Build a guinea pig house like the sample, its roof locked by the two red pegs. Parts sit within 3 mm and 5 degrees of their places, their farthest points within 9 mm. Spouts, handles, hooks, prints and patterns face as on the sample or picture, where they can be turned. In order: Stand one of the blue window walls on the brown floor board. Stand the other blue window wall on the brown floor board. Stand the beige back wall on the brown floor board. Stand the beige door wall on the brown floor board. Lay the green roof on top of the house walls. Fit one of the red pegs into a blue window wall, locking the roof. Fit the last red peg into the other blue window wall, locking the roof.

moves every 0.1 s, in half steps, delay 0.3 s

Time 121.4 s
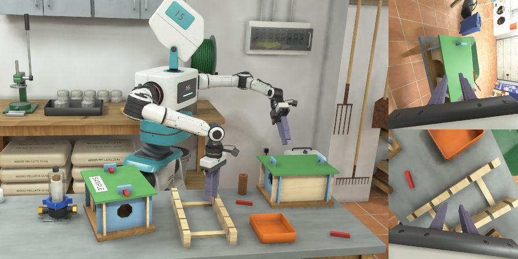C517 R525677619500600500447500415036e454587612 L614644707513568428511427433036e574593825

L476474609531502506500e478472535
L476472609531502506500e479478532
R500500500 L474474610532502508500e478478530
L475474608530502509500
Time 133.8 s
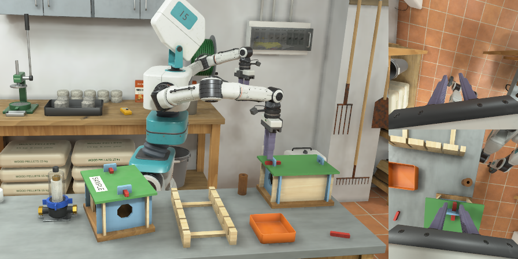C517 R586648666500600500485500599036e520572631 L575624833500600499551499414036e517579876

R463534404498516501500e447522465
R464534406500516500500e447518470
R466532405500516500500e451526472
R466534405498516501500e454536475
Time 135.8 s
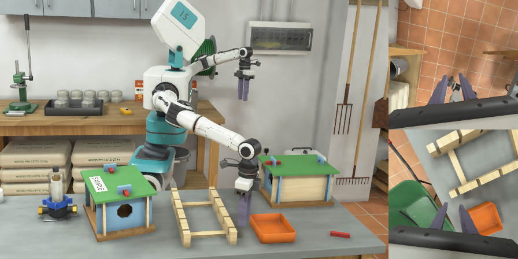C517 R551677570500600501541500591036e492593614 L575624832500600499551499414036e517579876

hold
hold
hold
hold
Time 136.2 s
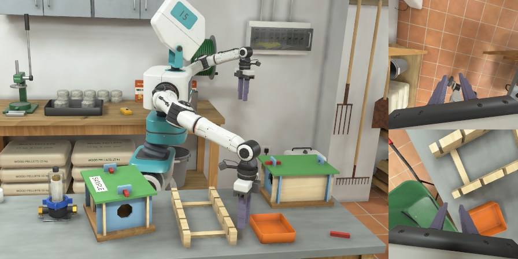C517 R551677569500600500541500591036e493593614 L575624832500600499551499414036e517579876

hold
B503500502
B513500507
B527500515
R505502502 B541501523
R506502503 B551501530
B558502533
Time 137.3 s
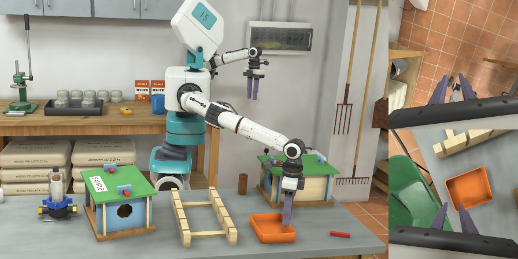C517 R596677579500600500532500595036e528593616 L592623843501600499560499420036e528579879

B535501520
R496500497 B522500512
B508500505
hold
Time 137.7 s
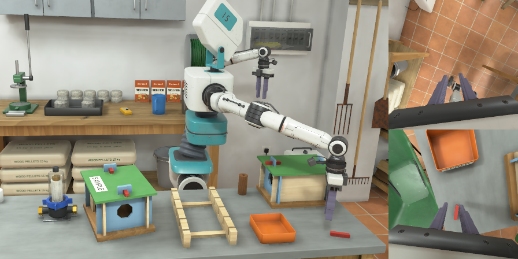C517 R634677591500600500523500597036e565593623 L606624854500600499567499426036e539579885

hold
hold
hold
R500500500
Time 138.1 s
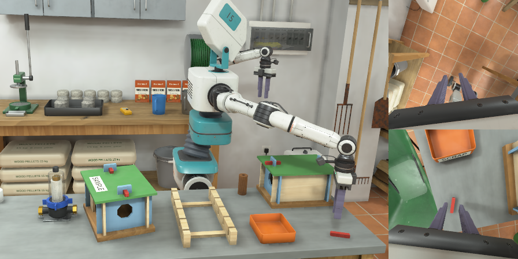C517 R639677593500600500521500598036e573593625 L607623856500600499568499427036e542579886

hold
hold
R500504500
R500518500
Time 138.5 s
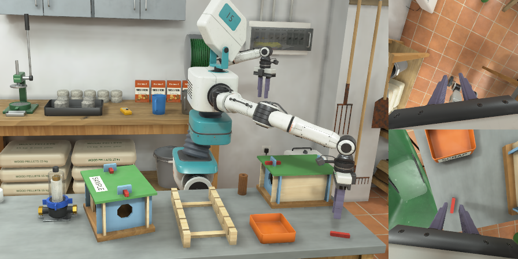C517 R639677593500600500521500598036e572593625 L607624856500600499568499427036e542579886

R500534500
R500550500
R501556502
R500548500
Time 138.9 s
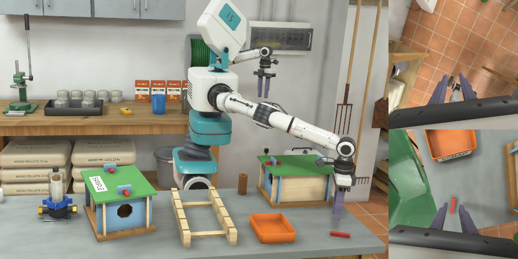C517 R639680593500600500521500598036e573594625 L607624856500600499568499427036e542579886

R500534500
R500518500
R500506500
hold
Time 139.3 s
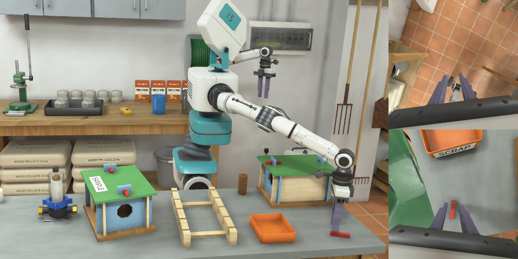C517 R639690593500600500521500598036e576598626 L607624856500600499568499427036e542579886

hold
R497512499
R498524501500498500500
R498526501
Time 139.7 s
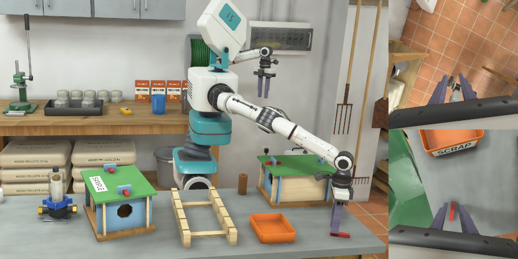C517 R639692593500600500521500598036e577599627 L607624856500600499568499427036e542579886

R501520502
R500512500
hold
hold
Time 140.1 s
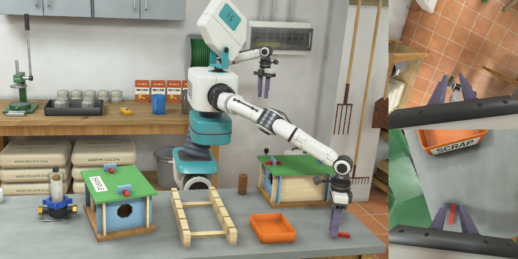C517 R638696593500600500520500598036e578600628 L607624856500600499568499427036e542579886

R500498500500500500464
hold
R500500500
hold
hold
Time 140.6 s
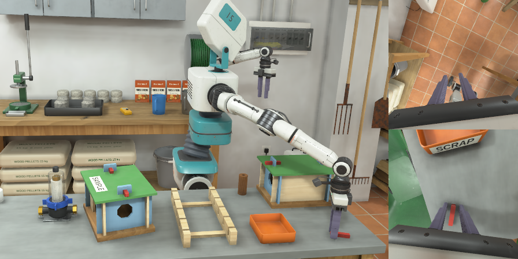C517 R638697593500600500520500598036e578601628 L607624856500600499568499427036e542579886

hold
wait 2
R500480500
R500460504
R495442521500498500500
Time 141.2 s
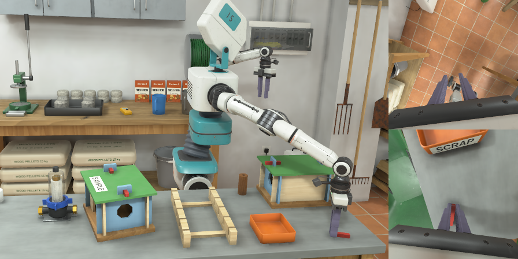C517 R638697593500600500520500598013e578601628 L607624856500600499568499427036e542579886

R494434542501494502500
R492430559501492502500
R490432569501492502500
R490432574502490499500
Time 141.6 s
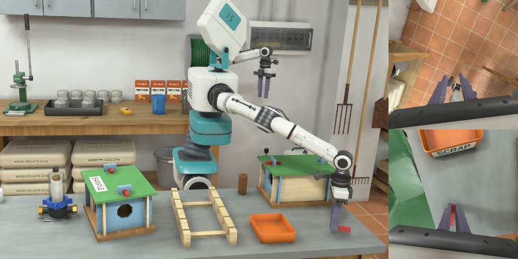C517 R638690595500600500520500598013e574597625 L607624856500600499568499427036e542579886

R490434577503490501500
R489438579501490502500
R488442582501490502500
R488446586501488502500
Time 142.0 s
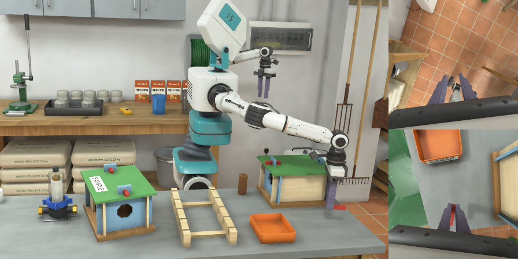C517 R636674609501600499513501599013e563593620 L607624856500600499568499427036e542579886

R487450589503488501500
R488456591503488501500
R488462591501488502500
R487468596501488502500e519482510
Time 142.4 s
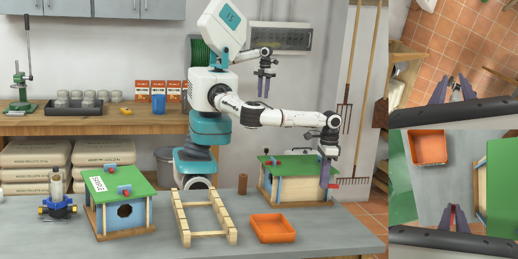C517 R634661627501600499505501600013e559593619 L607624856500600499568499427036e542579886

R486476599501488502500
R488482598503488501500
R486492599503486501500
R488496594503488501500
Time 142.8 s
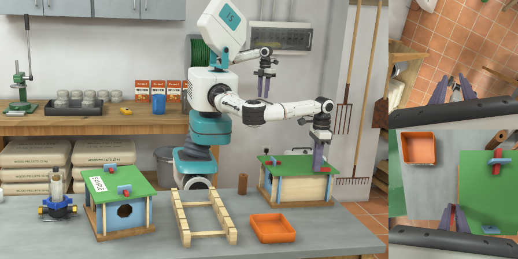C517 R631653647500600499496501600013e561590620 L607624856500600499568499427036e542579886

R488500582501490502500
R494512556500492500500
R496524530
R499520510503498501500
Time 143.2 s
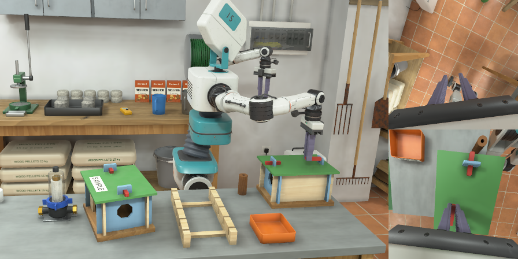C517 R628650668500600500487500599013e568587623 L607624856500600499568499427036e542579886

hold
R500500500
hold
R500502500
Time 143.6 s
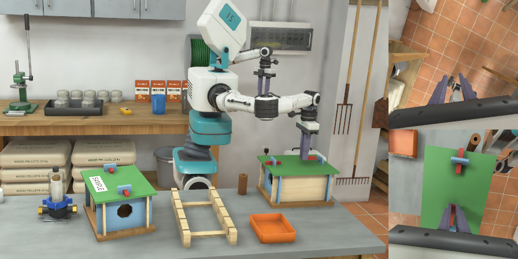C517 R627653676500600499483500599013e572586625 L607624856500600499568499427036e542579886

R502512499
R504522498e500496500
R508522498499500498500
R512514500
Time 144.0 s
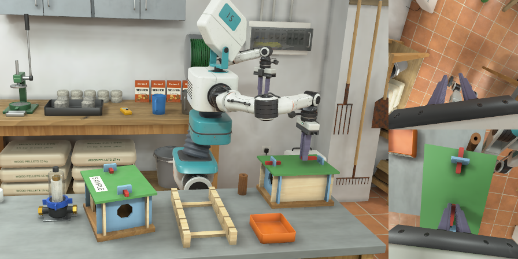C517 R627654676500600500483500599013e572586625 L607624856500600499568499427036e542579886

R511506503
R513502502
R514500501
R517500502
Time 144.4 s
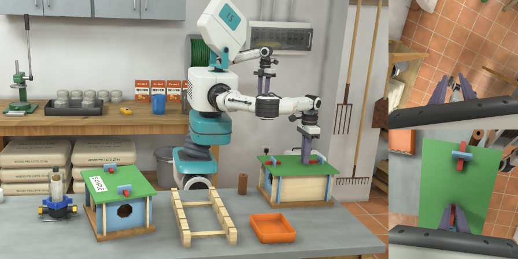C517 R629658676500600500483500599013e573586625 L607624856500600499568499427036e542579886

R520500503
R525500504
R530502504
R530502504
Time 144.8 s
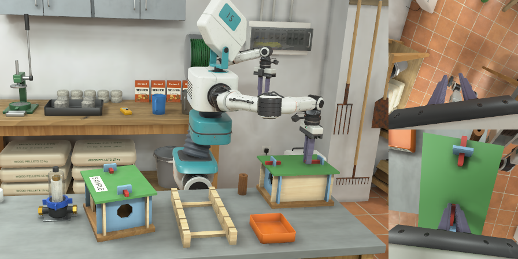C517 R632658677500600500483500599013e575585627 L607624856500600499568499427036e542579886

R527500503
R525500504
R515502503
hold
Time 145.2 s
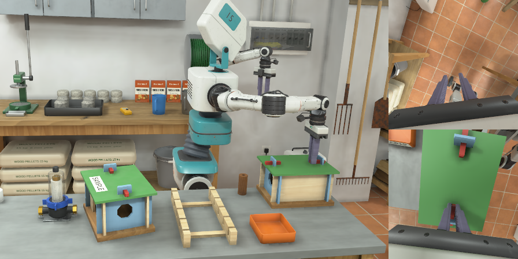C517 R637658678500600500483500599013e580584629 L607624856500600499568499427036e542579886

hold
hold
R504502500
R509502500
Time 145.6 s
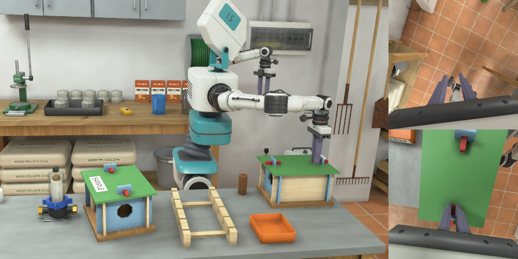C517 R640658678500600500483500599013e582584631 L607624856500600499568499427036e542579886

R510500501
R510500501
R510500501
R509500500
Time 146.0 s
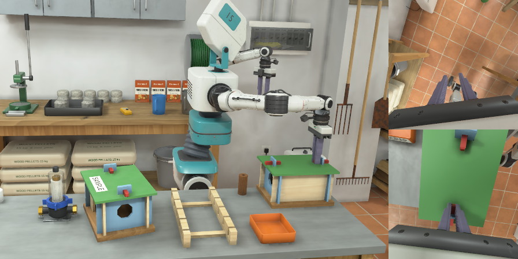C517 R641658678500600500483500599013e583584632 L607624856500600499568499427036e542579886

hold
hold
R506502499499502498500
hold
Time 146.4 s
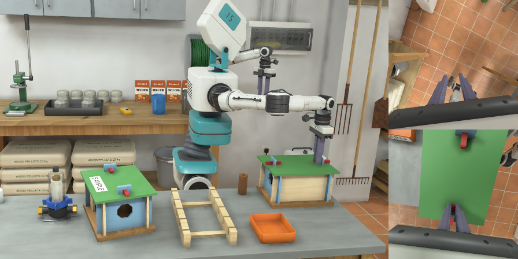C517 R643658679500600500483500599013e584584633 L607624856501600499568499427036e542579886

hold
R507502501
R509502500
R509502500
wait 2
R499500498
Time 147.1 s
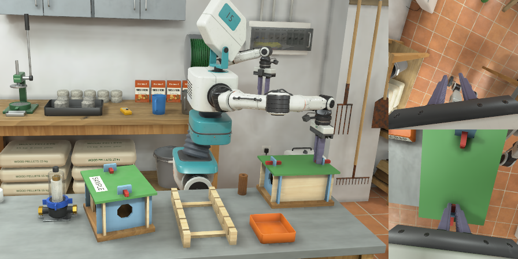C517 R643658679500600500483500599013e584583633 L607624856501600499568499427036e542579886

R495500498
R489500497
R487500498
R492500498
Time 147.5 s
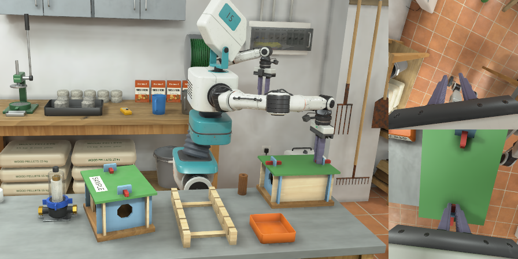C517 R643658679501600500484500599013e584584633 L607624856500600499568499427036e542579886

hold
hold
R499500498498500501523
hold
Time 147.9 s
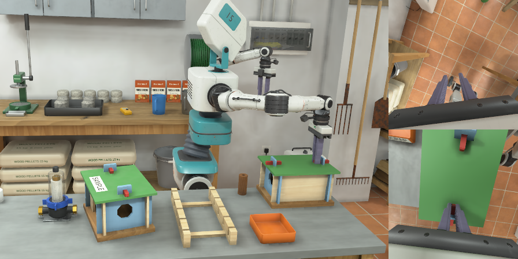C517 R642658678501600500484500599013e583584632 L607624856500600499568499427036e542579886

R500500500
hold
R500496500
R500480500
R498458501502500499500
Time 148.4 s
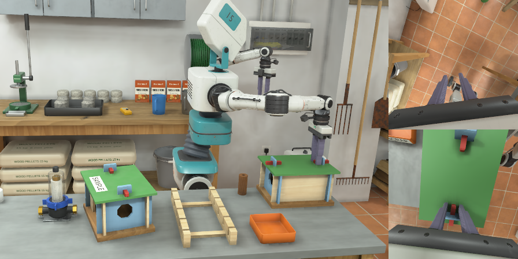C517 R641658678500600499484501599036e583584632 L607624856500600499568499427036e542579886

R496436505
R489422509e494474501
R471416518e491470500
R454420528e487474498
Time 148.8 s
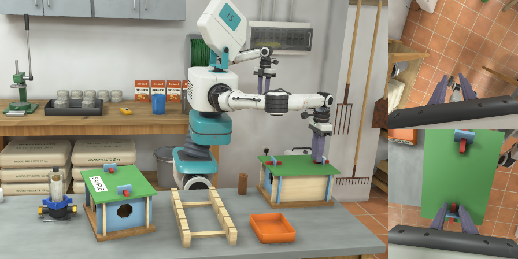C517 R641655678500600499484501599036e582583632 L607624856500600499568499427036e542579886

R448430531e487478498
R452442529
R462456523
R474472514
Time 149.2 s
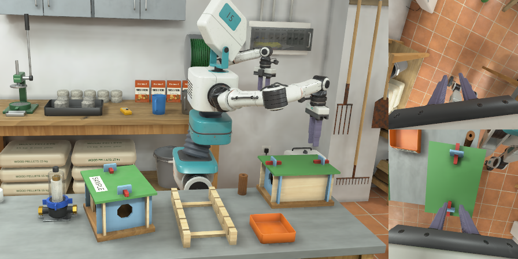C517 R635636682501600500484500599036e580577631 L607624856500600499568499427036e542579886

R486486508
hold
hold
hold
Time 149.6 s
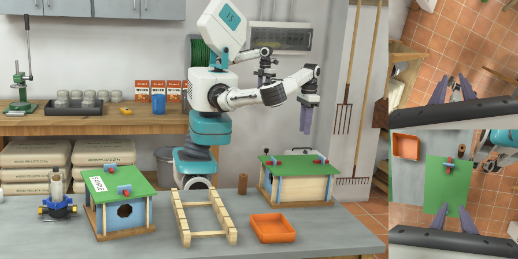C517 R627626687501600500484501599036e579574631 L607624856500600499568499427036e542579886

hold
hold
hold
hold
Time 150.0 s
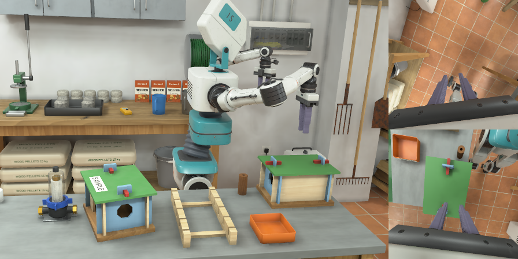C517 R626625687501600500484500599036e579574631 L607624856500600499568499427036e542579886

hold
hold
hold
hold
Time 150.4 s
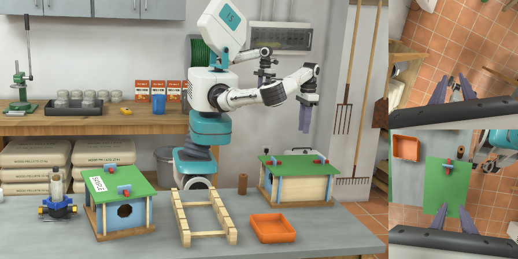C517 R626626687501600500484500599036e579574631 L607624856500600499568499427036e542579886

hold
hold
hold
hold
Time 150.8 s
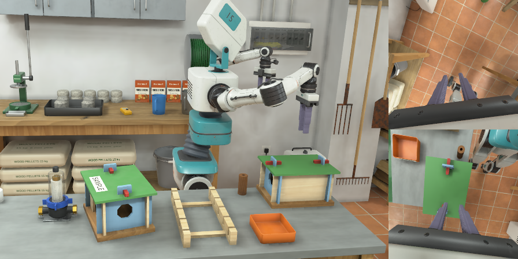C517 R626626687501600500484500599036e579574631 L607624856500600499568499427036e542579886

done
